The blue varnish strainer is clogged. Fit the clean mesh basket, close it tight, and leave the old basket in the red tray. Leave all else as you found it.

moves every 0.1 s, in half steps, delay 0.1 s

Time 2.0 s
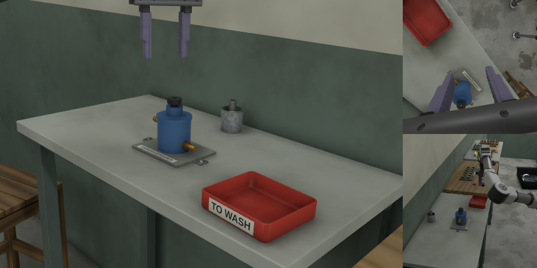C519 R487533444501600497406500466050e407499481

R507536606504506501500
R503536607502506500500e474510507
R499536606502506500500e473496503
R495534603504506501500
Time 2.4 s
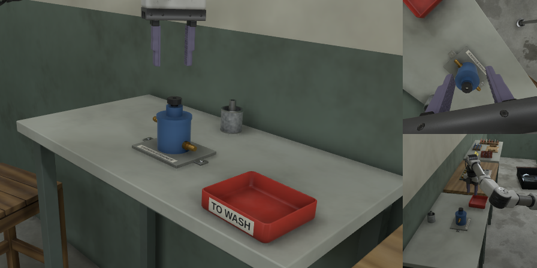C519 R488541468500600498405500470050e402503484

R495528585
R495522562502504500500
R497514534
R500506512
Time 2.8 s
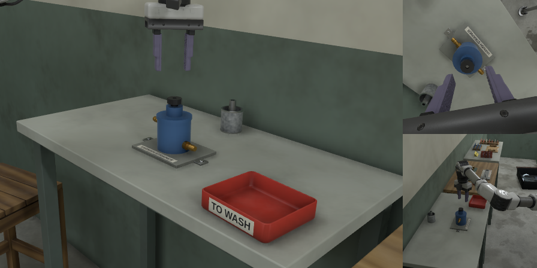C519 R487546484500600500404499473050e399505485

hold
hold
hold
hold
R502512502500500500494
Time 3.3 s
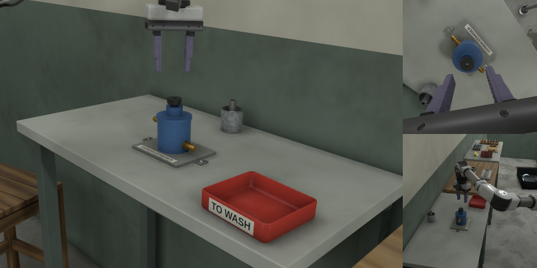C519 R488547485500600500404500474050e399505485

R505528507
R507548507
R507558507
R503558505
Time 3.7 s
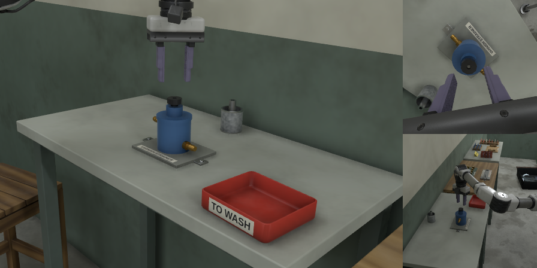C519 R489554486499600500404499474044e399508485

R502548500500500498500
R500538500
R500530500
R500518500
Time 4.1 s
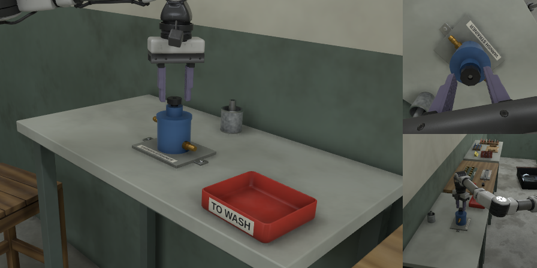C519 R489564487500600500404500473044e398513487

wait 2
R498500500500500500460
R500500500500500500460
R500500500500500500460
R500498500500500500460
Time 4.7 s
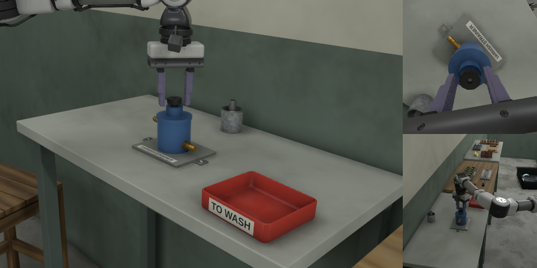C519 R489565487500600500404500473040e398514487

hold
hold
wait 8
R502496500500454500500
R502496500500410500500
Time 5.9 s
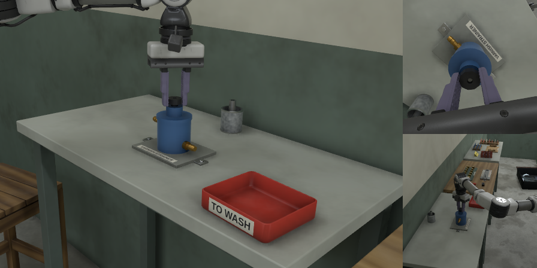C519 R489565487500600500404500473030e398514487

R500496500502392500500
R500496500502390500500
R500496500500388500500
R500496500500390502500
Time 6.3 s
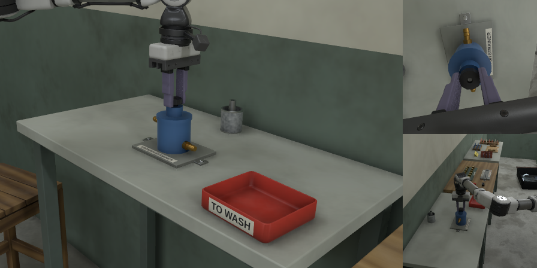C519 R489565487500600500446500416029e398511486

R500494500500390502500
R500494500500390502500
R500494500500390502500
R500494500500390502500
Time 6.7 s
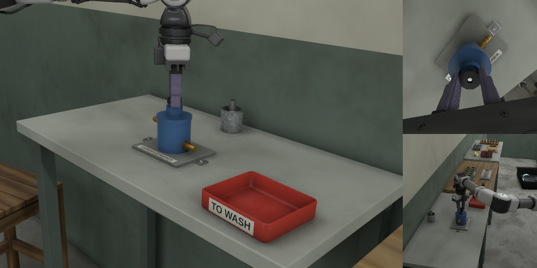C519 R489565487501600500525500403029e398507485

R500494500500390502500
R500492500502388502500
R500492500502388502500
R500492500502390502500
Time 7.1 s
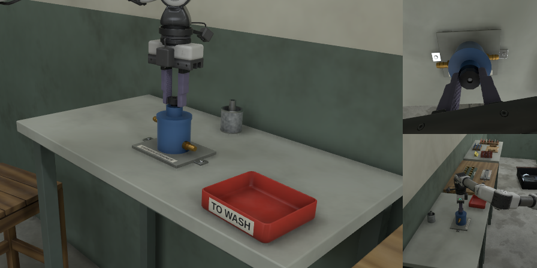C519 R489565487500600500588500453029e398503484

R500492500502390502500e504478493
R500492500502390502500e502496498
R500492500502390502500e502502500
R500490500500390502500e505492497
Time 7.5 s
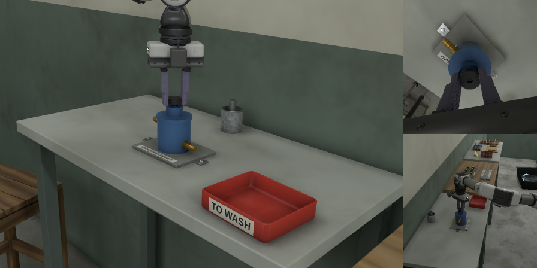C519 R489565487501600500595499532029e398500483

R500490500500390502500
R500490500500398502500
R500490500500436502500
R500490500500476502500
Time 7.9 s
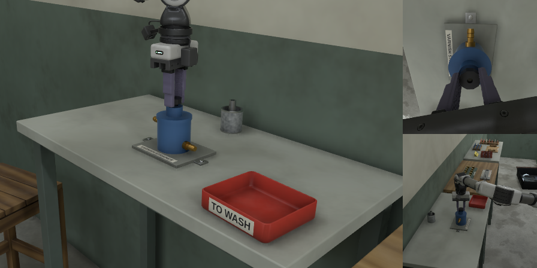C519 R489565487501600500543500590029e398497482

hold
hold
R500498500500500500500
hold
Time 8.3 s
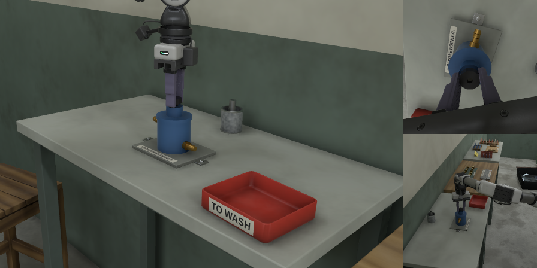C519 R489565487501600500533500595029e398496482

hold
hold
R500500500500500500500
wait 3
R500500500500502500510
R500496500500508500500
R500492500500514502500
R500490500500516502500
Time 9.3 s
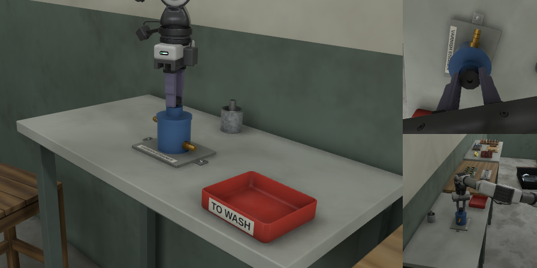C519 R489565487501600500535500594029e398496482

R500496500500522500500
R500502500500556500500
R500502500500590500500
R500500500500606500500
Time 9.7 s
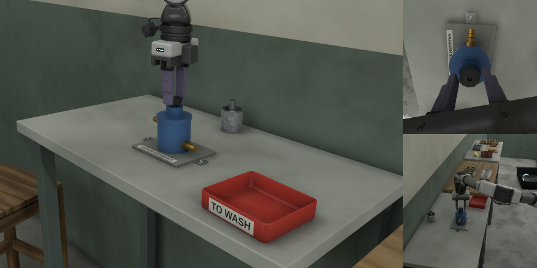C519 R489564487500600500556500583039e399497482

R500500500500610500500
R500500498498610500500
R500500500498610500500
R500502500500610500500
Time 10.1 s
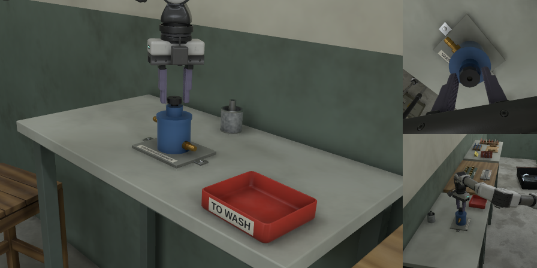C519 R489564487500600500599500517039e398502484

R500502500500610498500
R500500500500610500500
R500500500500610500500
R502502500500608500500
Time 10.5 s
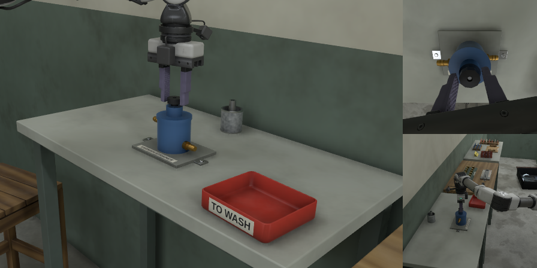C519 R489564487500600500579500439039e398506485

R500500500498608500500
R500500500498610500500
R500502500500610500500
R500500500500610500500
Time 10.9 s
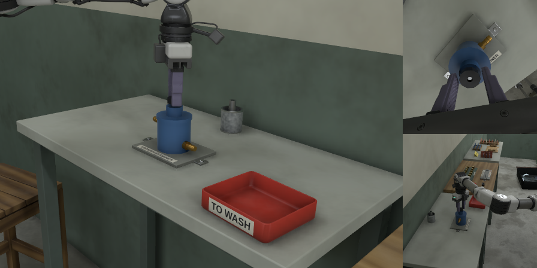C519 R489564487500600500510500401039e398510486

R500500500500610500500
R500502500498610500500e499524504
R500502500498610500500
R500500500500610500500
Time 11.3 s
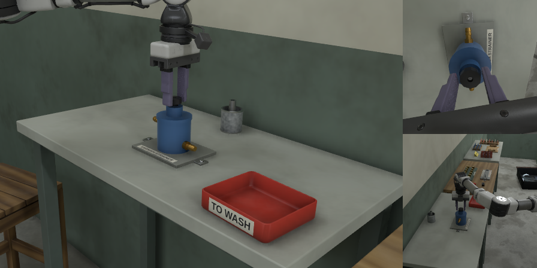C519 R489564487500600500434500425039e398514487

R500500500500610500500
R500500498500610500500
R500502500500610500500
R500500500500610500500
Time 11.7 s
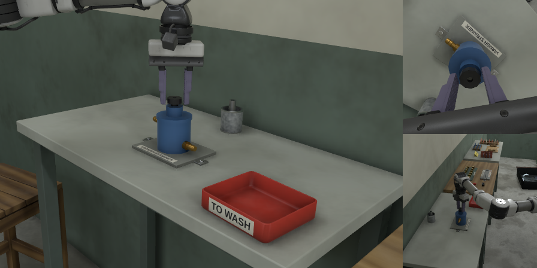C519 R489565487500600500400500497039e399517487

R500500500498610500500
R500500500498610500500
R500502500500604500461
R500502500500570500500
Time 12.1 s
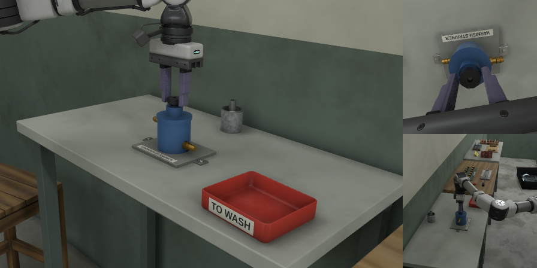C519 R489565487500600500429500571039e399519487

R500500500500536500500
R500498500500520500500
R500498500500508500500
R500498500500464500500
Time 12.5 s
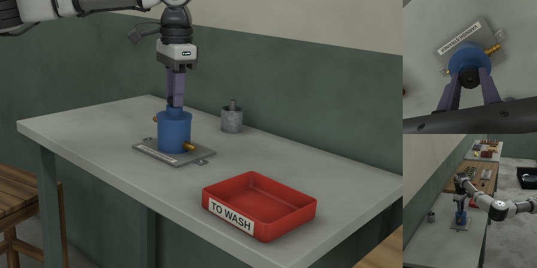C519 R489565487500600500460500592029e399519487

R500498500500418500500
R500498500500398500500
R500498500502394500500
R500498500502392500500e500496500
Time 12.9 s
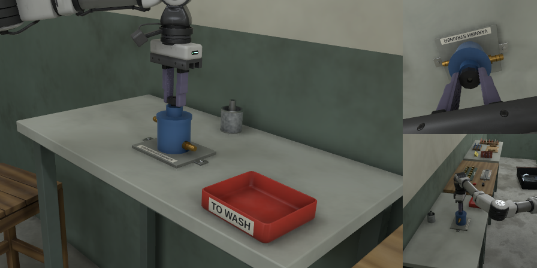C519 R489565487500600500422500563029e399518487

R500498500502392500500
R500496500502394500500
R500496500502394502500
R502496500502394502500
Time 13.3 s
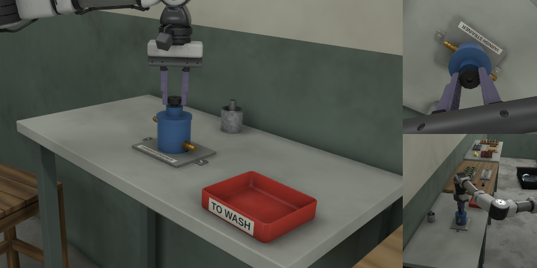C519 R489565487501600500401501488029e398517487

R502496500500394502500
R502496500500392500500
R502496500500392500500
R502496500500394500500
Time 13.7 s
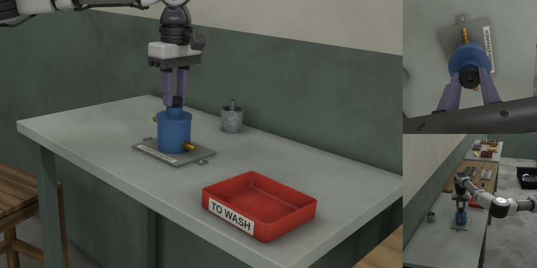C519 R489565487500600500439500421029e398514487

R502494500500394500500
R502494500500392502500
R502494500500392502500
R502494500502394500500
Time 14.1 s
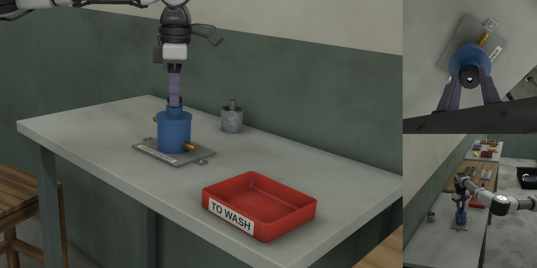C519 R489565487500600500514500401029e398511486

R502494500502394500500
R502494500502394500500
R502494500502392502500
R502494500502392502500
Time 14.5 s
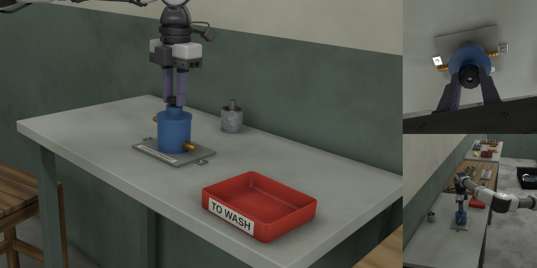C519 R489565487501600500580499440029e398507485

R500492500502394502500
R500492500502394502500
R500492500502394502500
R500492500502392502500e506480493
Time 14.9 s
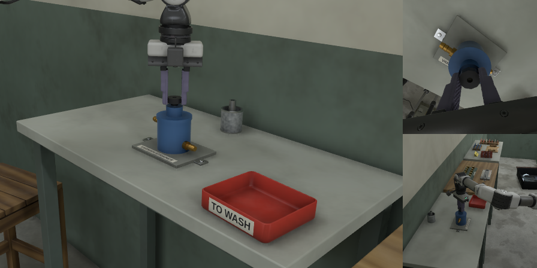C519 R489565487501600500599499516029e398502484

R500492500500392502500e508478491
R500492500500394502500e506472489
R500492500500402502500e506474489
R500492500500438502500e506484493
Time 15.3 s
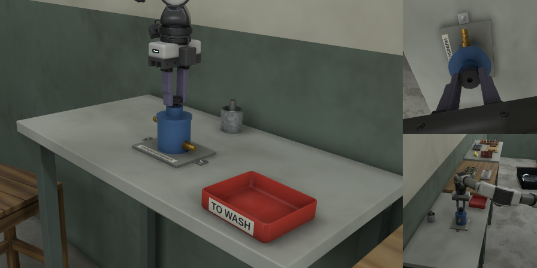C519 R489565487501600500558499581029e398498483

R500492500500476502500e505492497
hold
hold
R500498500500500500500
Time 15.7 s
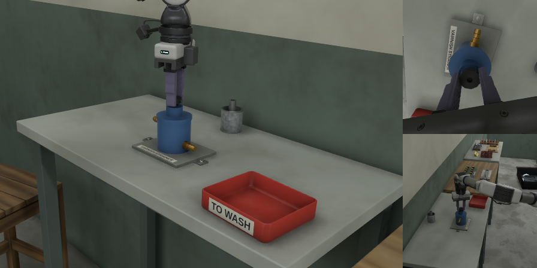C519 R489565487501600500533500595029e399496482

hold
hold
hold
R500500500
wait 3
R500500500500500500510
R500496500500508500500
R500492500500514502500
R500492500500516502500
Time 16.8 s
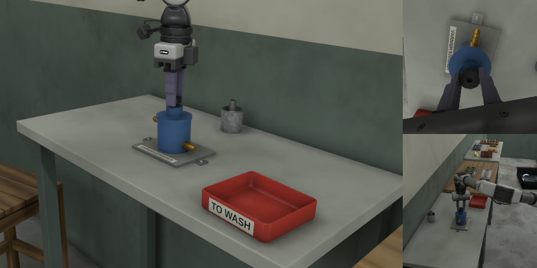C519 R489565487500600500536500593029e399496482

R500492500500522500500
R498498500500556500500
R500502500498590500500
R500502500498606500500
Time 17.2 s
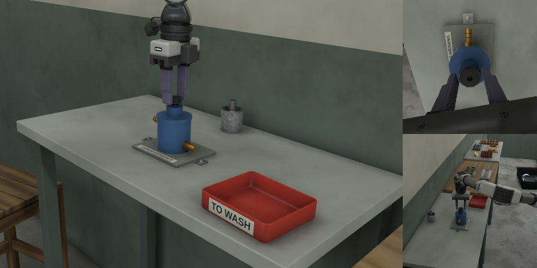C519 R489563487500600500564500577039e399497482

R500502500500610500500
R500500500500610500500
R500500500500610500500
R500500500500610500500
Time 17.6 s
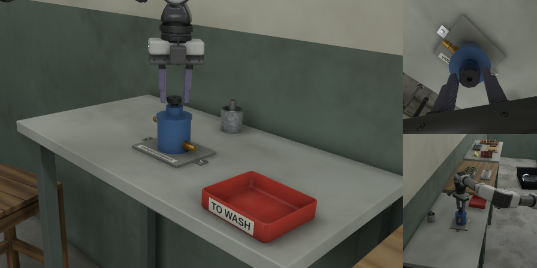C519 R489564487500600500600500507039e398502484

R500502500500610500500
R500502500498610500500
R500500500498610500500
R500500500500610500500
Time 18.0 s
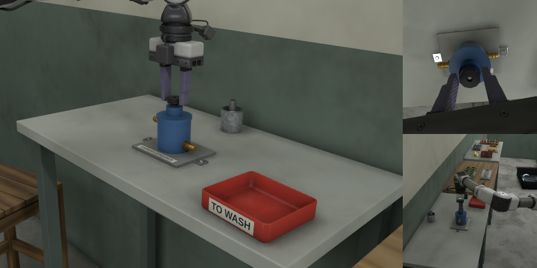C519 R489564487500600500573500432039e398506485

R500500500500610498500
R500502498498610500500
R500502500500608500500
R502500500500610500500
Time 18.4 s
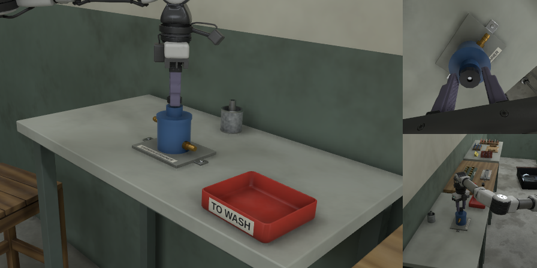C519 R489564487500600500500500400039e398510486

R500500500500610500500e499522504
R500500500498610500500
R500502500498610500500
R500502500500610500500
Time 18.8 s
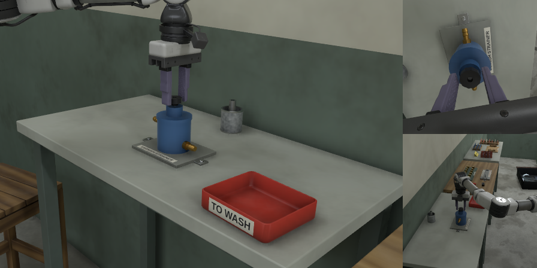C519 R489564487500600500427500432039e398514487

R500500500500610500500
R500500500500610500500
R500500500500610500500
R500500500500610500500
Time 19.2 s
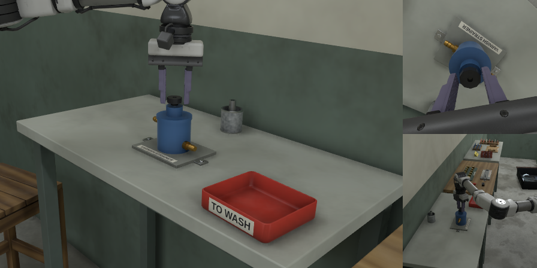C519 R489564487500600500400500507039e399517487

R500502500500610500500
R500502500498610500500
R500500498498602500461
R500500500500570500500
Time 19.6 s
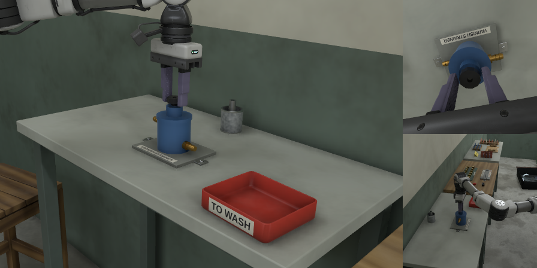C519 R489565487500600500437500577039e399518487

R500500500500536500500
R500500500500520500500
R500500500500508500500
R500500500500464500500
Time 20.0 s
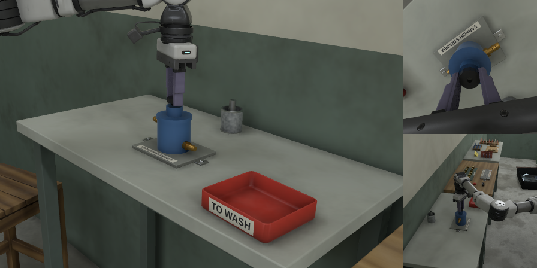C519 R489565487500600500460500592029e399519487

R500500500502418500500
R500498500502398500500
R500498500500394500500e498496500
R500498500502394500500
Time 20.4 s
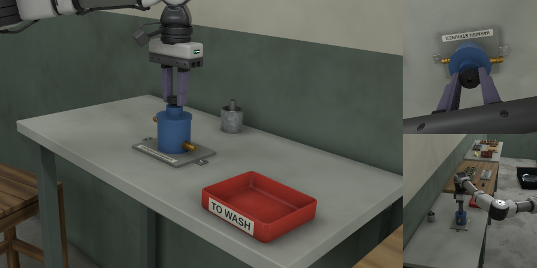C519 R489565487500600500416500555029e399518487

R500498500502394500500
R500498498500392502500
R500498500500392502500
R500498500502394502500
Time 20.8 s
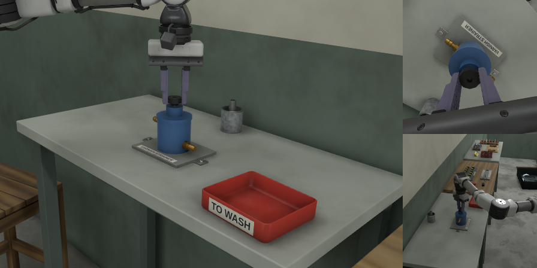C519 R489564487501600500402501478029e398516487

R502496500502394502500
R502496498500394502500
R502496498500392500500
R502496500500392500500e502490498
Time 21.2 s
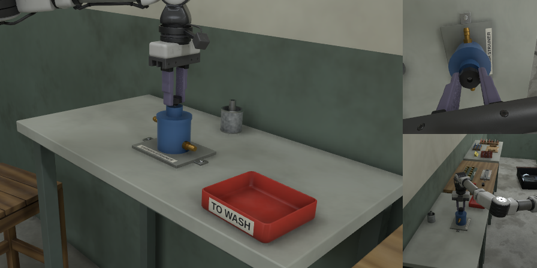C519 R489564487500600500447500415029e398513487

R502496500500394500500
R502496500500394500500
R502496500500394502500
R502496500500392502500
